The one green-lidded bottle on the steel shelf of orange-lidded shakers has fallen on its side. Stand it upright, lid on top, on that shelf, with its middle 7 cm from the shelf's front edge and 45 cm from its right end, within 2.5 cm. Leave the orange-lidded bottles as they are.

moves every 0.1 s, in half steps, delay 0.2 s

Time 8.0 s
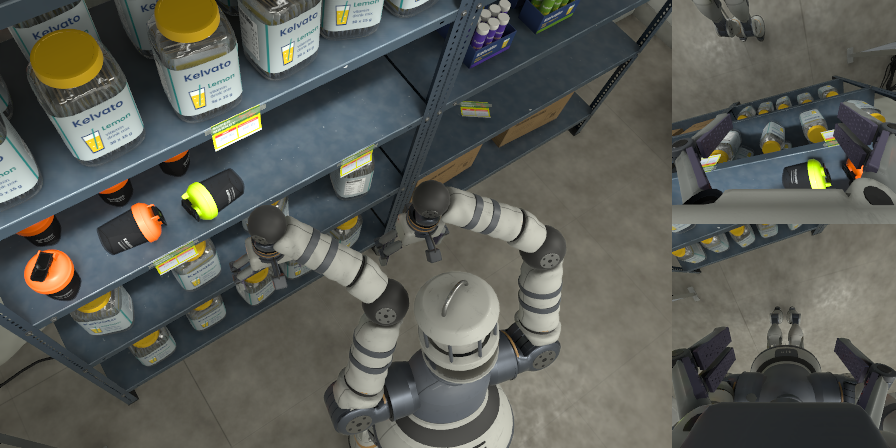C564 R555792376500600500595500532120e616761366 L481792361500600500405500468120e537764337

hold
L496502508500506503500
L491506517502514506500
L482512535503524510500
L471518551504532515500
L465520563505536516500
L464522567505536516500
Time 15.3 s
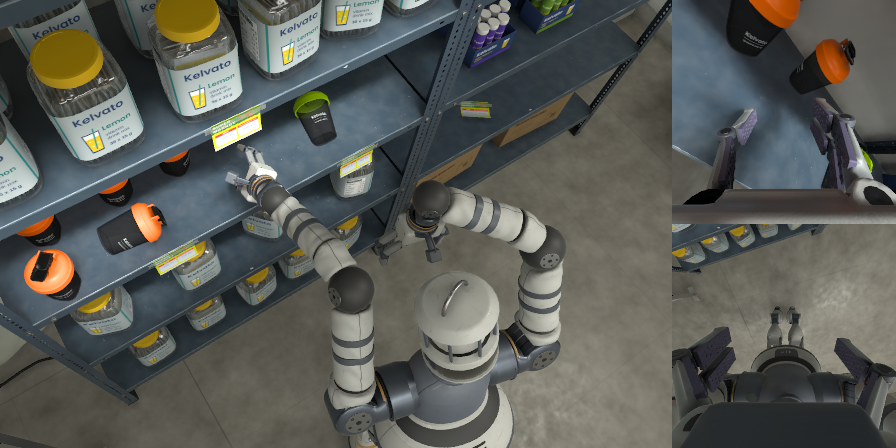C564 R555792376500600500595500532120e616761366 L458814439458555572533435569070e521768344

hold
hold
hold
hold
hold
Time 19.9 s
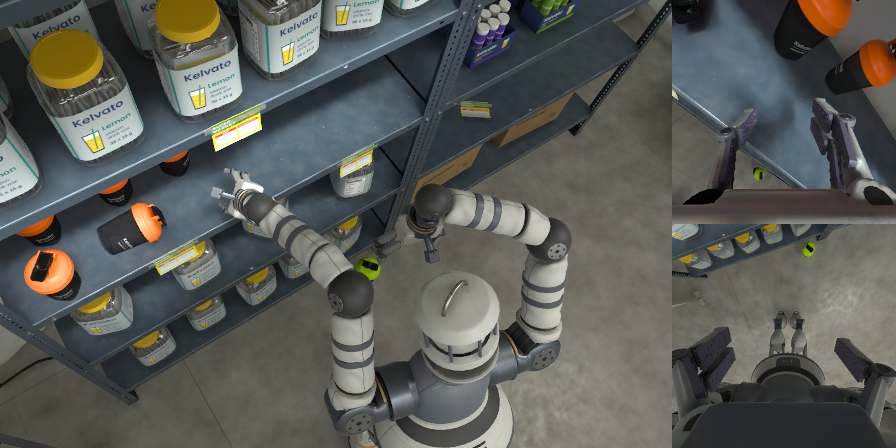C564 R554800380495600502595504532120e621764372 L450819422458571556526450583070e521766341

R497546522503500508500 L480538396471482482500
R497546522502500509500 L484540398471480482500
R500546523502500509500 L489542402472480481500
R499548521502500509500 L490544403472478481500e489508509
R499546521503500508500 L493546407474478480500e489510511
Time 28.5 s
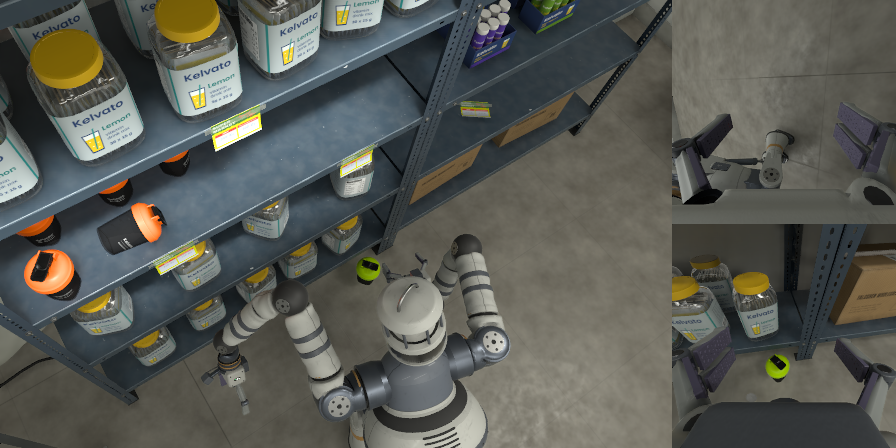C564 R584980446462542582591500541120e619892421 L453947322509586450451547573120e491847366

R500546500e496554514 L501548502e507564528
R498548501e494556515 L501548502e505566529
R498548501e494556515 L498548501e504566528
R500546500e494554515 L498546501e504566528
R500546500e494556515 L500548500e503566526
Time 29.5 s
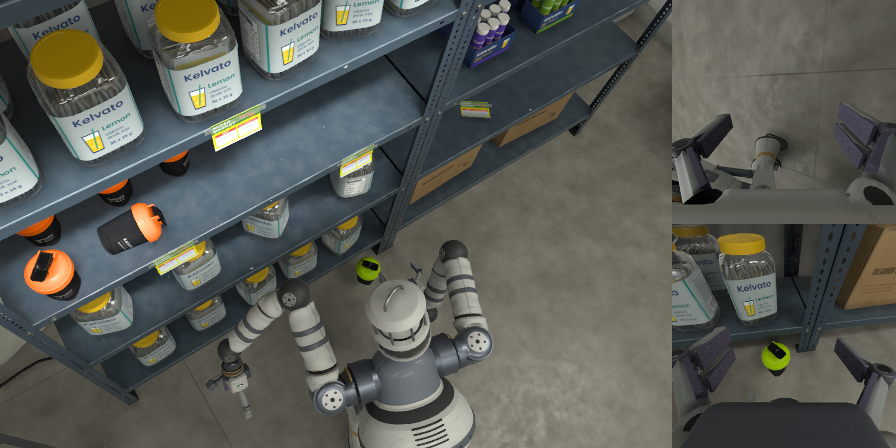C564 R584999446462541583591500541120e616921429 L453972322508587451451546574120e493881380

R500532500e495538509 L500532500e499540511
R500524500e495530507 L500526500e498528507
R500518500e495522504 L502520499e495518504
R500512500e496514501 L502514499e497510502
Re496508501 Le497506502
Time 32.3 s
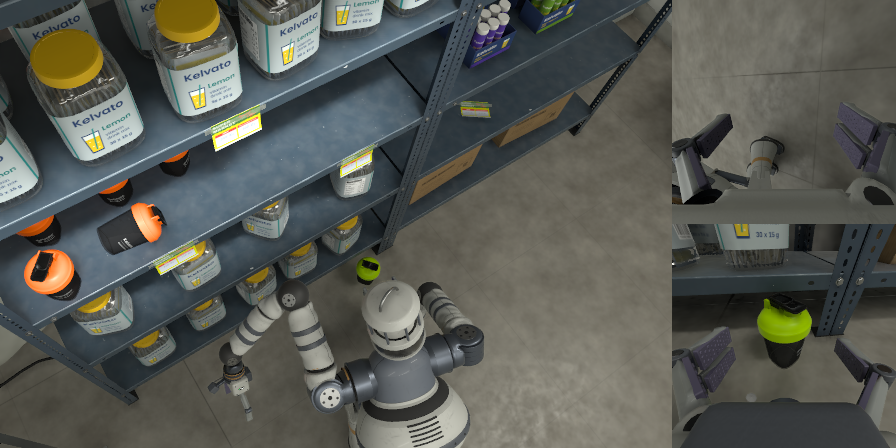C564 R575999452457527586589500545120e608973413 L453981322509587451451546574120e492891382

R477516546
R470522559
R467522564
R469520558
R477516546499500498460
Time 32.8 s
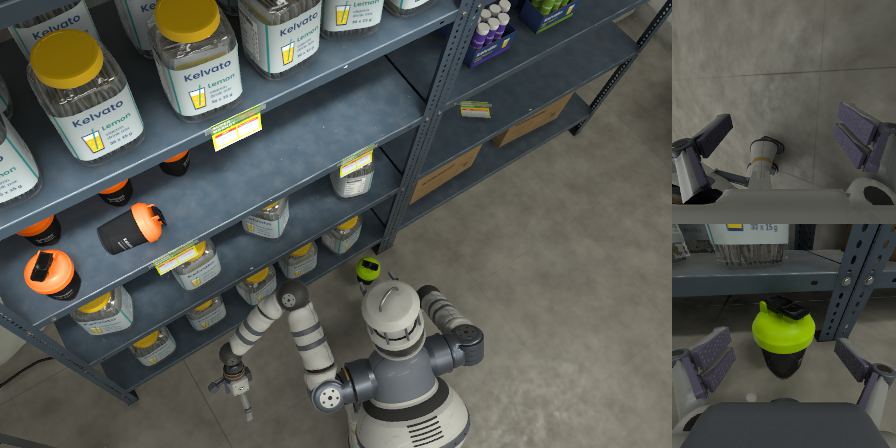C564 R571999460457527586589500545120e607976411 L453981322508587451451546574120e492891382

R485510530
R492506516
hold
hold
hold
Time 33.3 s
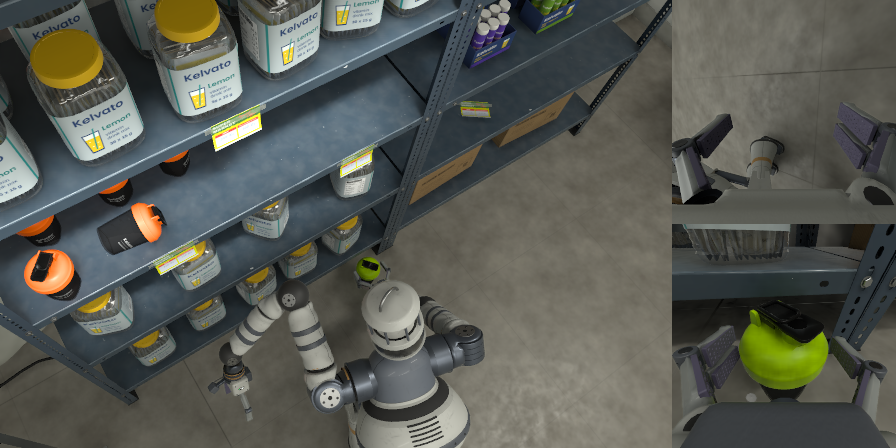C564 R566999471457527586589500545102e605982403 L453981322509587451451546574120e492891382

hold
hold
R501490492497498500500
R501474482497496500500
R500448464500494500500
R500428444501492502500
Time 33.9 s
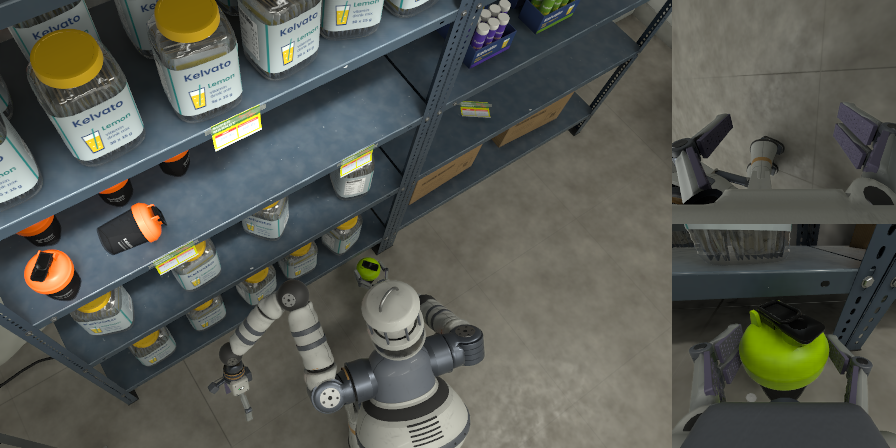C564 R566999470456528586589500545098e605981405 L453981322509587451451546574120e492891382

R497416431501492502500
R493412427503492500500
R490410429504492502500
R491406433504490502500
R492400445504490502500
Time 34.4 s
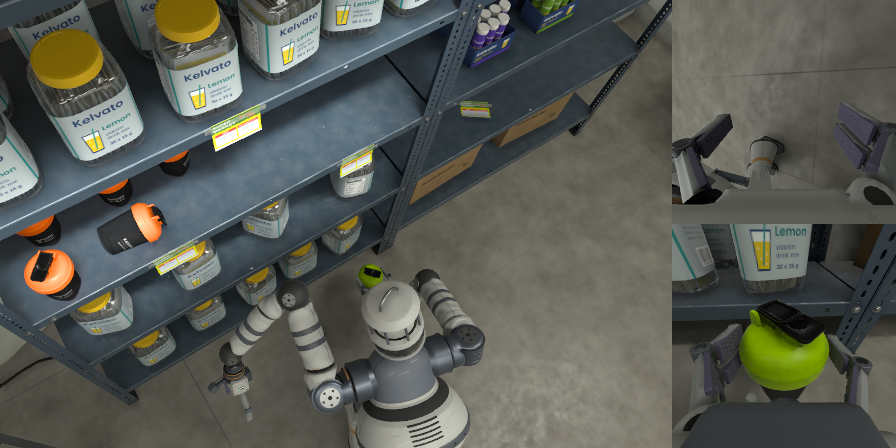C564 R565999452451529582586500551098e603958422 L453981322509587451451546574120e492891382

R494400457503492500500
R495418474501494502500e504442518
R496440488
R498466497
hold
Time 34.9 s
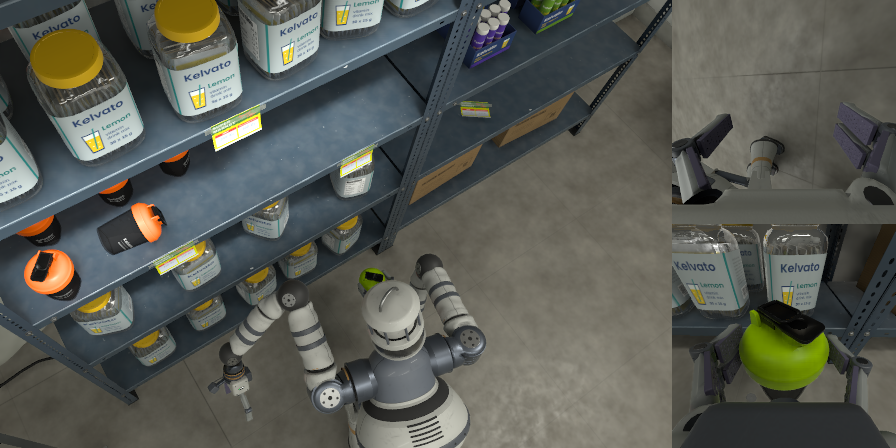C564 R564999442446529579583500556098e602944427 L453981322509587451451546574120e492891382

hold
hold
hold
R500498500 L499496498
R500490500e499492498 L499490498e502492499
R500482500e498482497 L500484500e503484498
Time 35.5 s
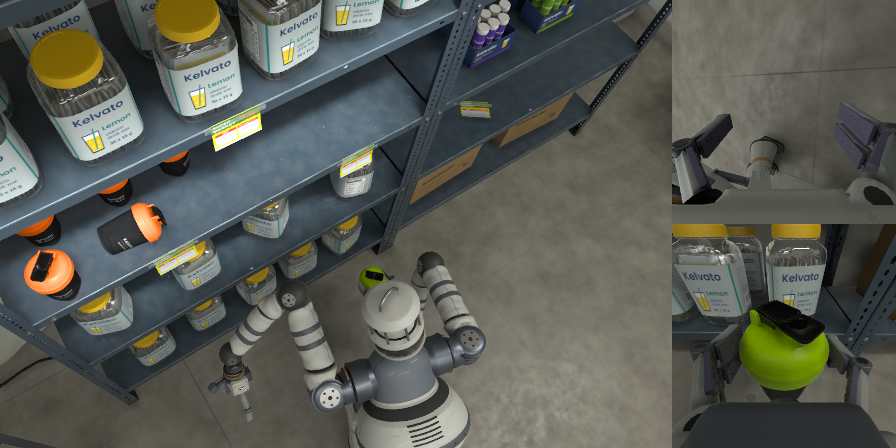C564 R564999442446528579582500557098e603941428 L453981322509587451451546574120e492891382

R500474500e498474494 L500476500e505476496
R500466500e499466493 L500468500e507468492
R500458500e501456492 L500460500501500502500e507458489
R500450500503500500500e503448490 L500452500e508448484
R500444500e501442489 L500446500e507440479
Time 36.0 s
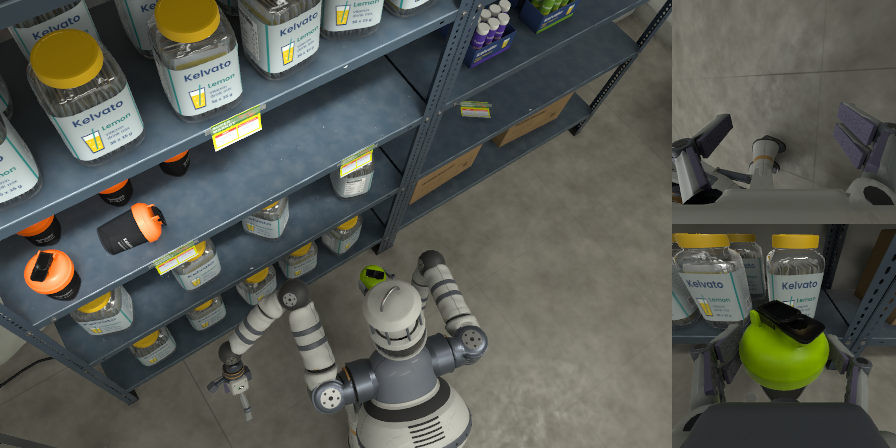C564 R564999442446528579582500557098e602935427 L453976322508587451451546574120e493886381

R500442500e501438489 L500444500e507436477
R498444501e503438488 L500446500e504438476
R498448501e503442488 L500450500e503438478
R500452500e503446488 L500454500502500499500e500440477
R500456500e502450486 L500458500e497444477
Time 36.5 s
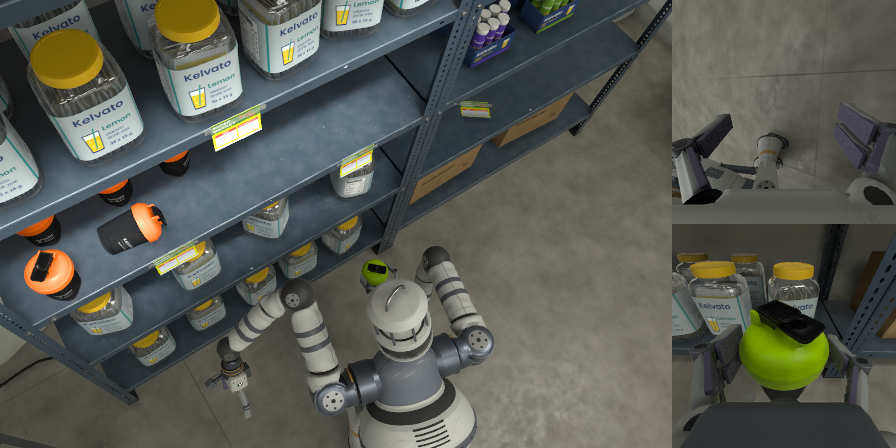C564 R564996442446527580582500557098e603918424 L453961322508587452450545574120e495868375

R500458500e503452488 L500458500e498444478
R500458500e503454488 L500458500e500446480
R501458502e503454488 L500458500e499450483
R501460502e502456486 L500462500e499452483
R500460500e503456488 L500460500e499452483
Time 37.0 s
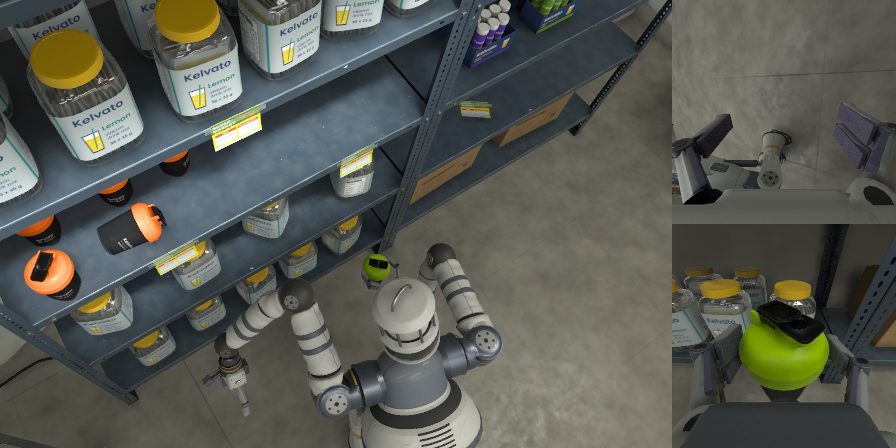C564 R564985442446527580582500557098e604905420 L453950322508588452450545574120e495854370

R500460500e503456488 L500460500e499452483
R500458500e501456489 L500460500e500450484
R500460500e501456489 L500460500e500452484
R500462500e501460489 L500462500e499454486
R500458500e501456489 L498458501e500452484
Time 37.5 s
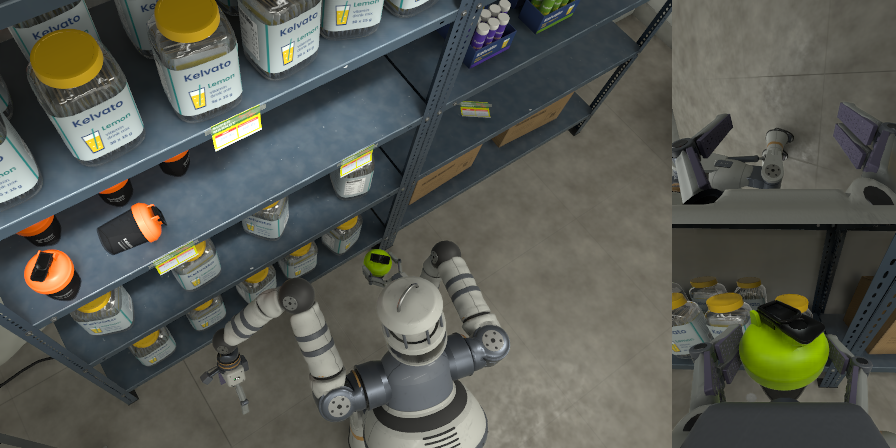C564 R564975443446527580582500557098e604896418 L453941322508587452450545574120e495844366

R500460500e501458489 L498460501e499454486
R500458500e501456492 L500458500e500452484
R500462500e501460492 L501462502e500456487
R500460500e501458492 L500462500e500456487
R500460500e501460492 L500462500e499456488
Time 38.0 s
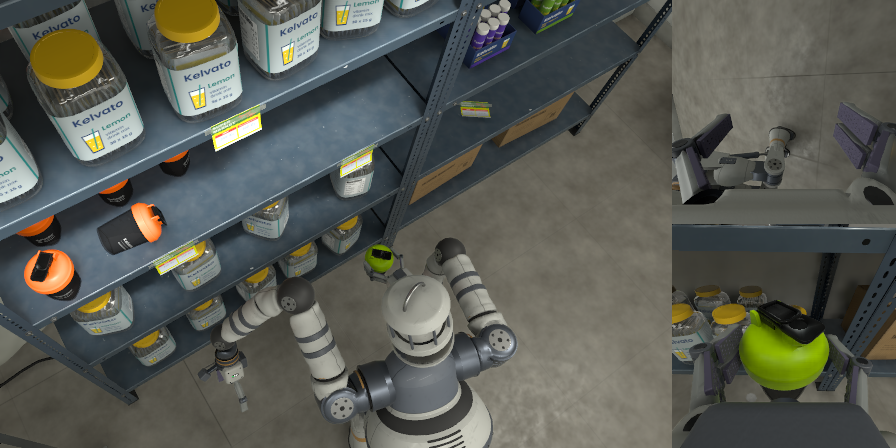C564 R564965443446527580582500557098e604885415 L452931322508587452450545574120e494833362

R500458500e502456493 L500456500e499452486
R500458500e499456493 L500456500e499452486
R500456500e501454494 L500456500e499452486
R500458500e501456494 L500460500e497454487
R500458500e501456494 L500458500e499452486
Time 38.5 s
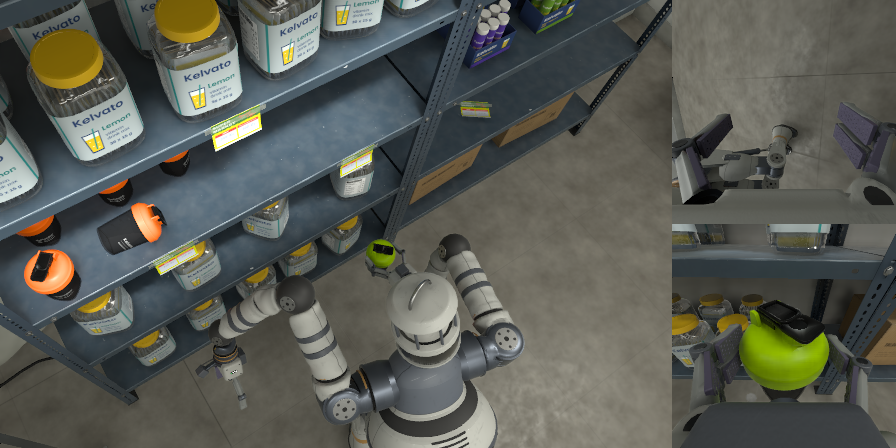C564 R564955443446527580582500557098e605874414 L453920322508588452451545574120e494821359

R500456500e499456493 L500458500e499452486
R500454500e499454493 L498456501e499452486
R498454501e499452493 L498454501e498450484
R498454501e499454493 L500454500e498450484
R500456500e501456492 L502456499e498450484
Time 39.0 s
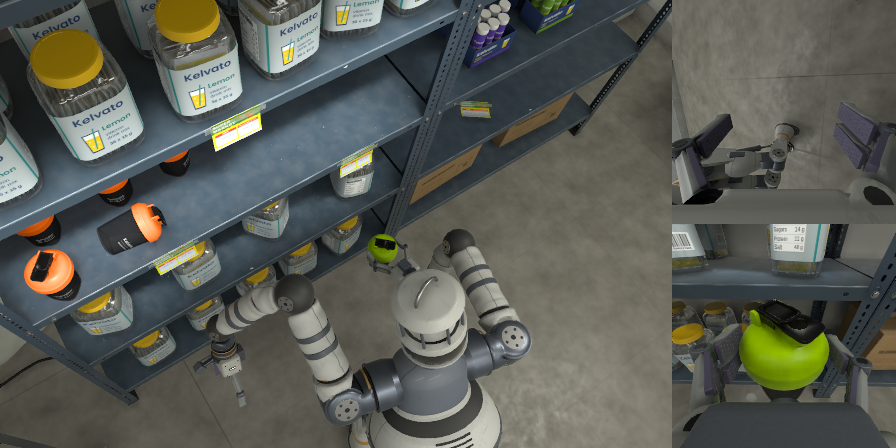C564 R564944443446527580582500557098e605863412 L452909322508588452450545574120e493809355

R500456500e501454492 L500456500e496450482
R500454500e500454490 L500456500e495450481
R500456500e501454489 L500458500e495450481
R502462499e502458486 L500460500e492452481
R502468499e500466484 L500466500e488456481
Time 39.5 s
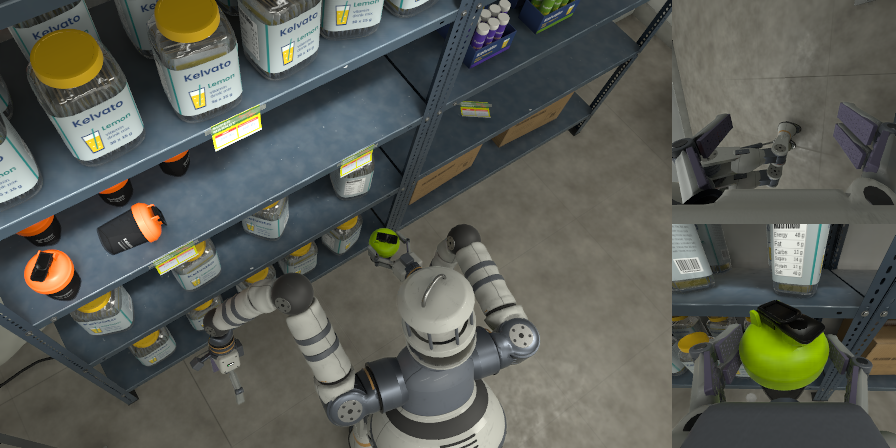C564 R564931443446526580582500557098e605849409 L452897322509588452450545574120e492794350

R502476499e500472484 L500474500e489464483
R502484499e500480487 L500482500498500501500e490474485
R502494496497500500500e499490493 Le492484486
R500500497 L500496500
hold
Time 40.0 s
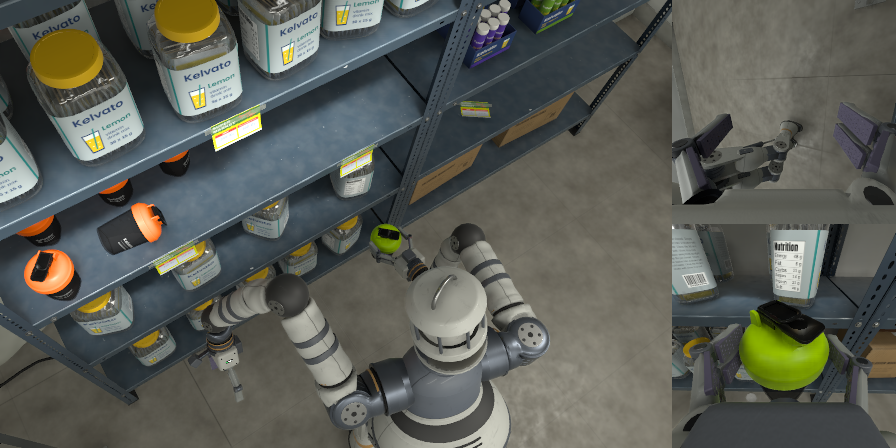C564 R564925443446527580582500557098e605844406 L453890322508587452450546574120e490787347

L500498500
hold
R500496500
R500496500
R500482500
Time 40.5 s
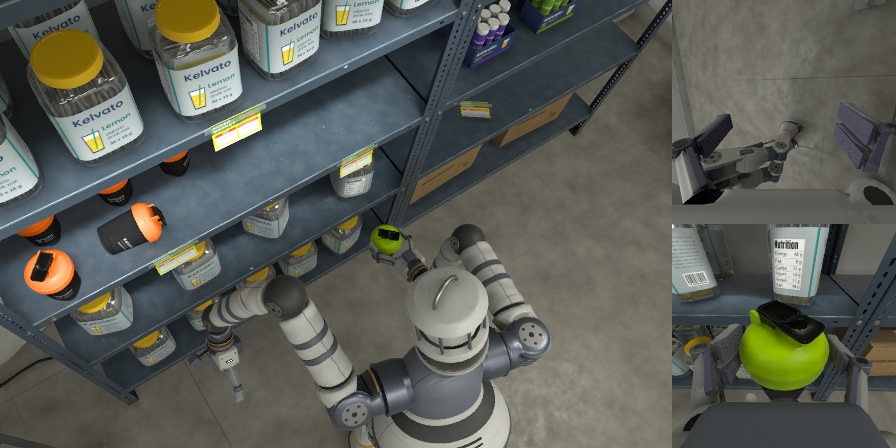C564 R564926442446528579582500557098e605843406 L453890322508587452450546574120e489786346

R497464500500498500500
R493434498
R489408496500496500500
R485390494501496502500
R483384491501496502500
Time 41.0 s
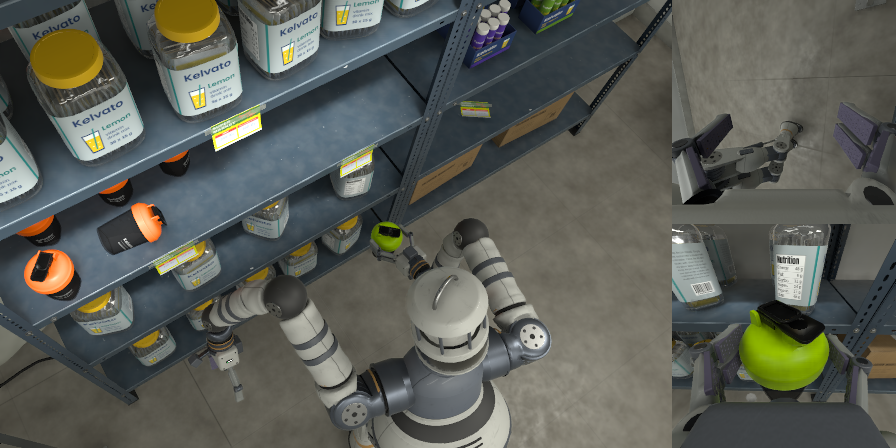C564 R563917442445528578582500557098e605837407 L453890322508587452450546574120e489786346

R481384489501496502500
R481384489503496500500
R480384488503496500500
R479384486501496502500
R476384486501496502500
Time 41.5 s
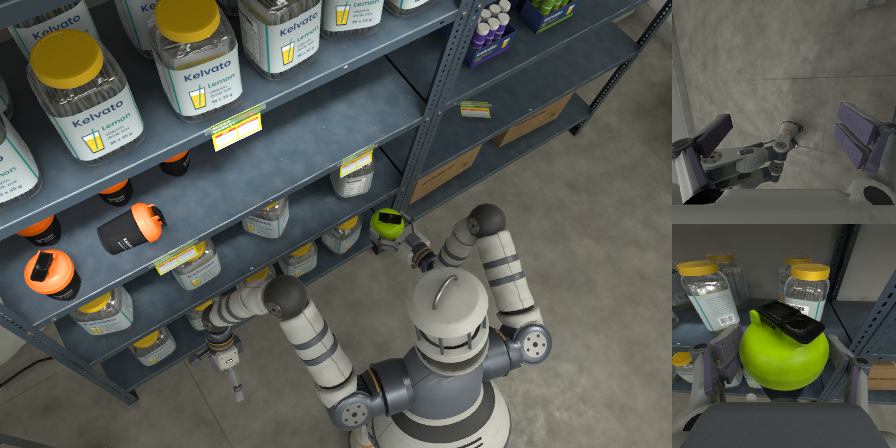C564 R559885439442528577580500560098e607804401 L453890322508587451450546574120e489786346

R473384485501496502500
R472386484501496502500
R470388485501496502500e537420430
R468390485500496500500e558438444
R465390484500496500500e590466475
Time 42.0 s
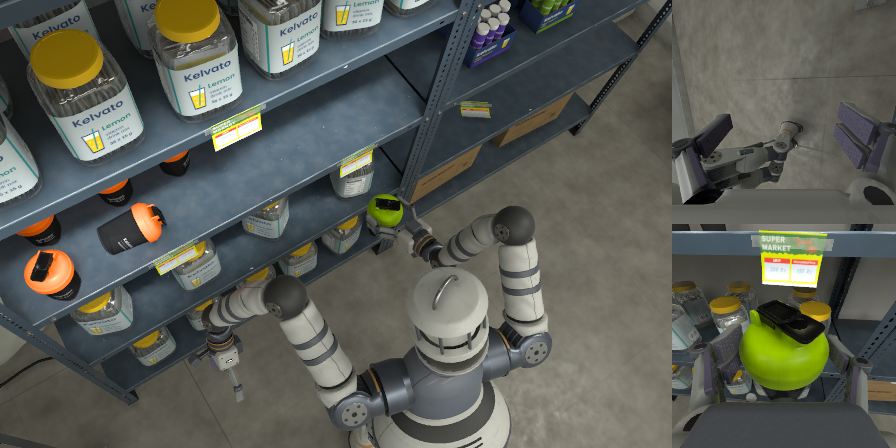C564 R552857435440528575578500563098e614779384 L453890322508587451450546574120e489786346

R462390487501494502500e604492502
R459392489501494502500e590508514
R454396490501494502500e559510510
R448396492e528506503
R440402499501496502500e499500498
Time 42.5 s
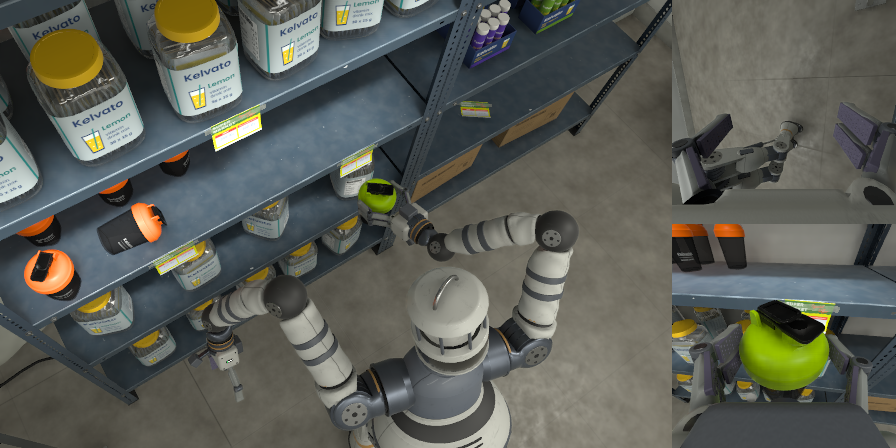C564 R544832432438528573576500565098e631775381 L453890322508587452450546574120e489786346

R433406502501494502500e478494494
R423416509e461502505
R415428518501496502500e449516522
R408446532501496502500e435536541
R404460540503496500500e426550548
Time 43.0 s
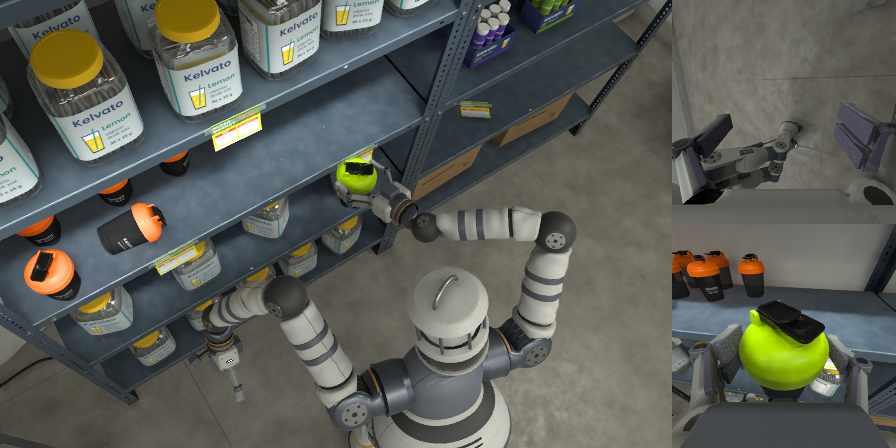C564 R527809432435528571574500567098e630775381 L453890322508587452450545574120e489786346

R403482551503496500500e414556540
R403498558501496502500e406554523
R407512563501496502500e401558514
R411520562503496500500
R425526557503496500500
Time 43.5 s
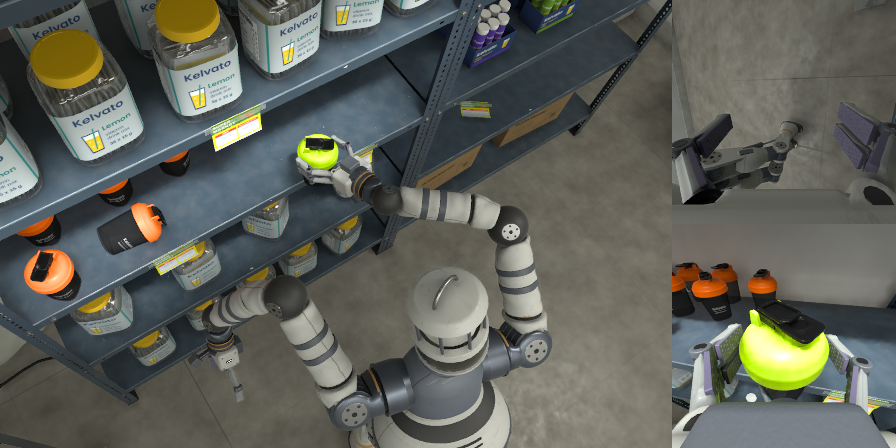C564 R500802445433529568571501570098e604788390 L453890322508587452450545574120e489786346

R437528549
R457522536503498500500
R473518524503498500500
R486512514
R494508505
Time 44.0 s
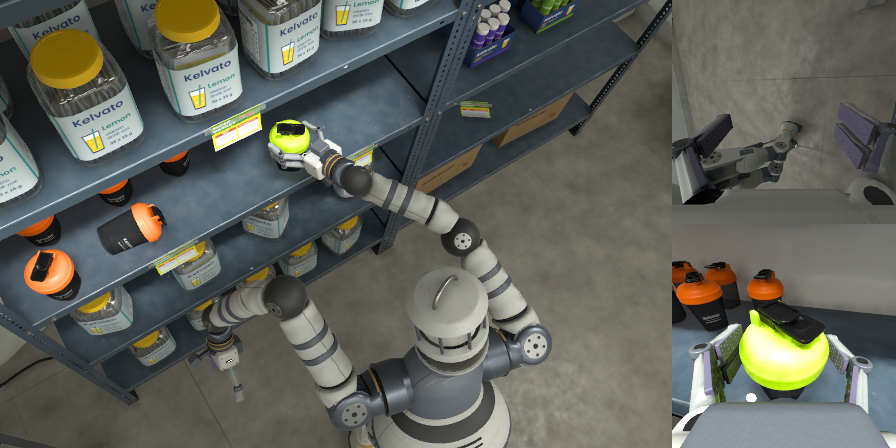C564 R486807456431528566569500572098e587802389 L452890322508587452450545574120e489786346

hold
hold
hold
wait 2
R500504500
R500508500
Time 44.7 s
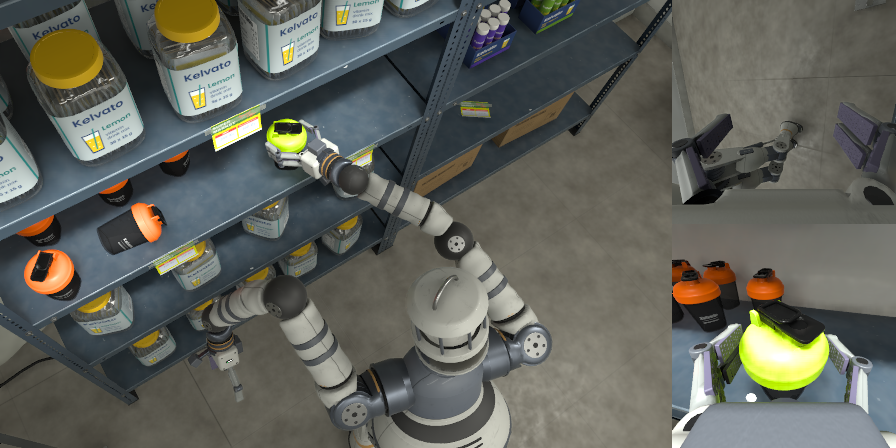C564 R485808457430527566569500572098e584805388 L453890322508587452450546574120e489786346

R500510500
R500510500
R500510500
R500510500
R500508500
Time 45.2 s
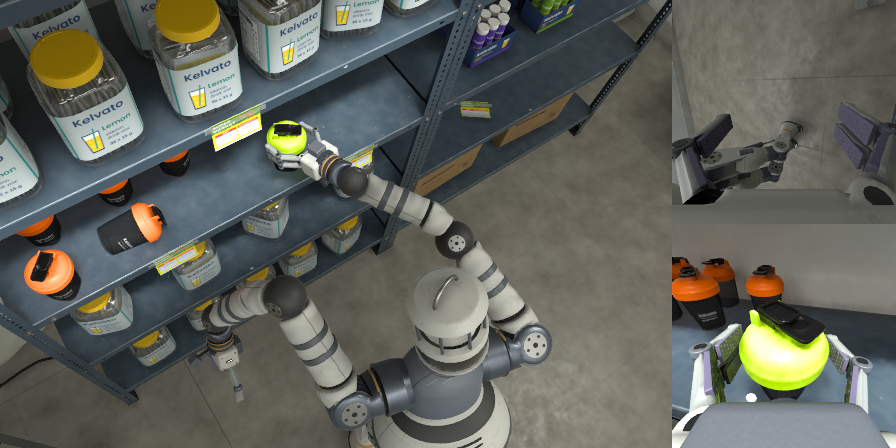C564 R485810457430527566569500572098e585805389 L453890322508587452450546574120e489786346

R500508500
R500508500
R500512500
R498500501
hold
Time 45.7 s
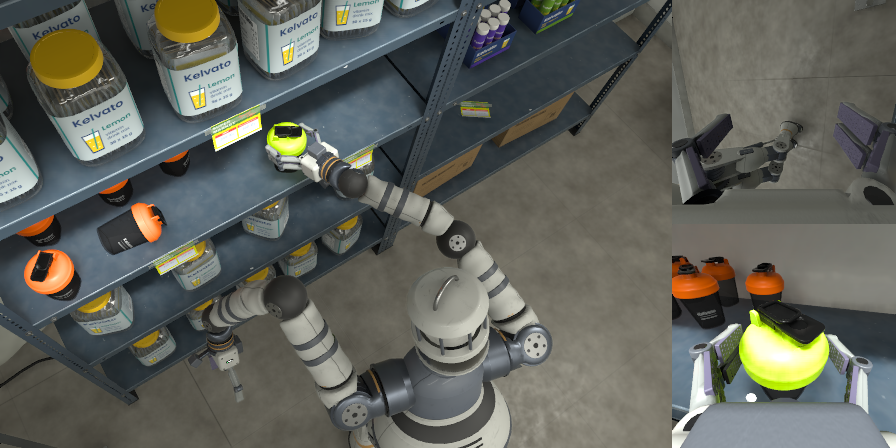C564 R485811457430526567569499572098e586805389 L453890322508587452450545574120e489786346

hold
hold
hold
hold
R500500500500500500522
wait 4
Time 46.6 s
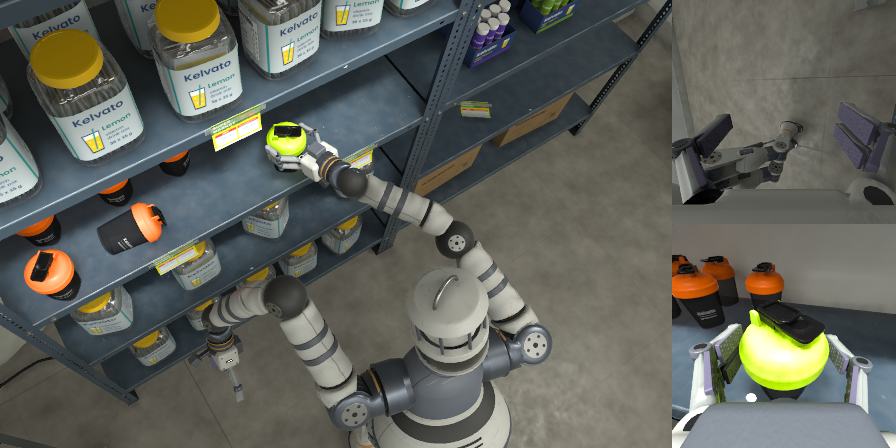C564 R485811457430527567569500572098e585805389 L453890322508587452450546574120e489786346

hold
R506500495
R518500484
R534496468
R550492453
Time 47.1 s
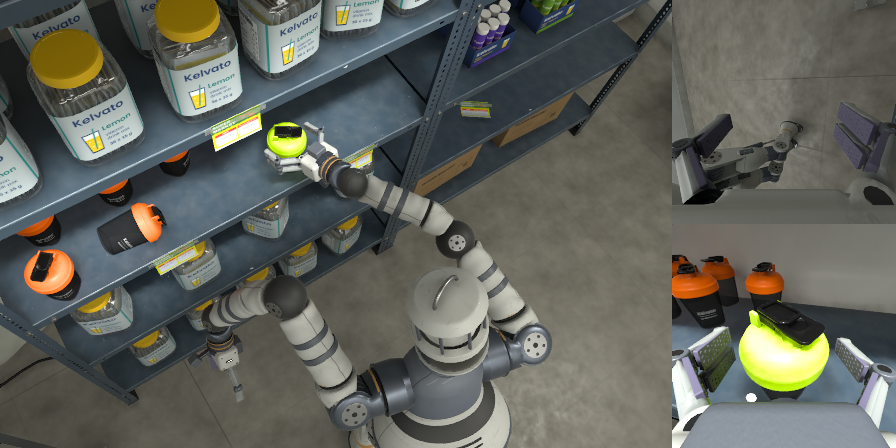C564 R485811456430527566569500572120e586805389 L453890322508587452450546574120e489786346

R558488444
R561484442
R554482450
R540484461
R524488476
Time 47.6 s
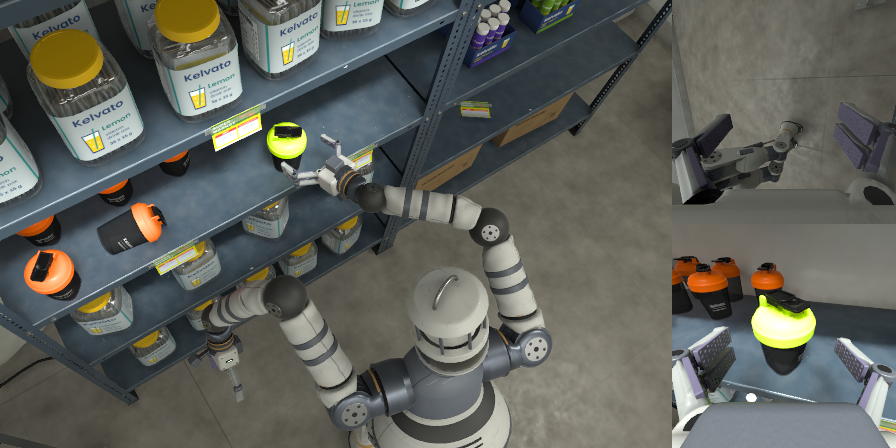C564 R497809445430527567569500572120e603790391 L453890322508587452450546574120e489786346

R511494489
hold
hold
hold
hold
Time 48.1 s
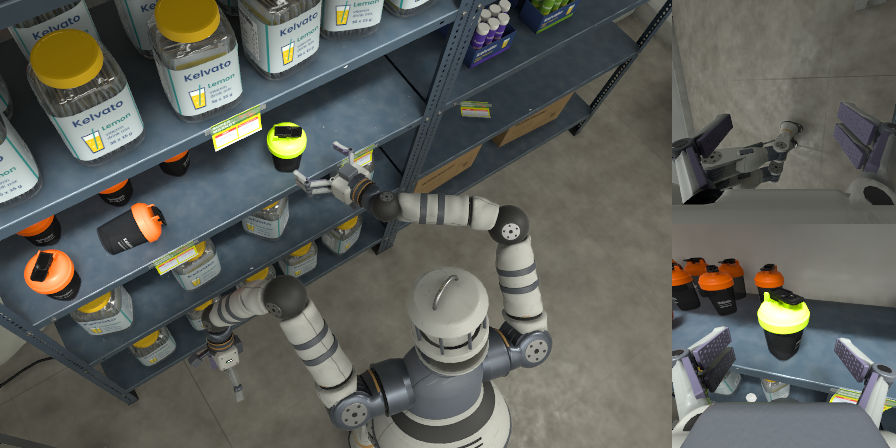C564 R503806439430527566569500572120e610785389 L453890322508587452450546574120e489786346

hold
hold
hold
hold
hold
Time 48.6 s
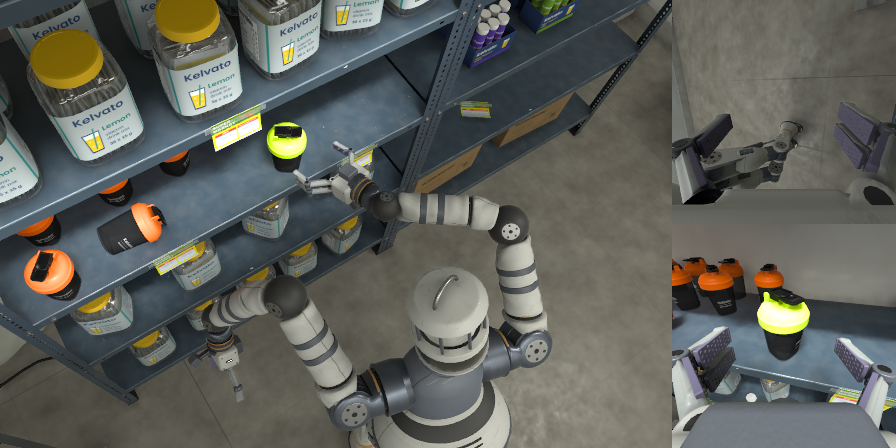C564 R503806440430527566569500572120e610785389 L453890322508587452450546574120e489786346

hold
hold
hold
hold
hold
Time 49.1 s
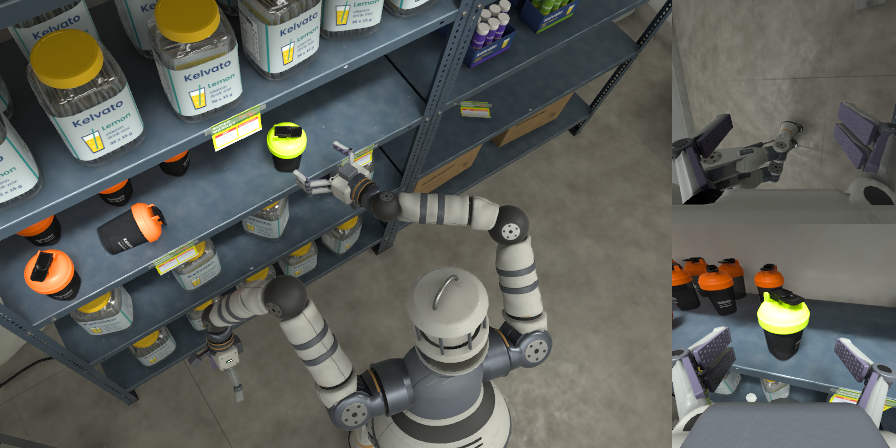C564 R503806440430527566569500572120e610785389 L453890322508587452450546574120e489786346

done
